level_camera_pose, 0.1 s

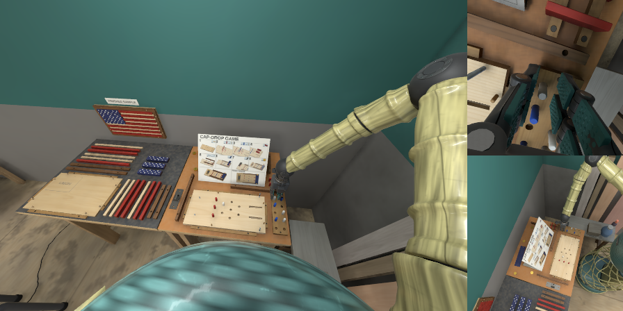R 233 777 449, 0 100 0, 99 0 -10, 26. Base. Camera 1684, 0 72 69, 100 0 0
R558694362500600500599500490026 B500500500

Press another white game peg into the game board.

R558698362500600500599500490026
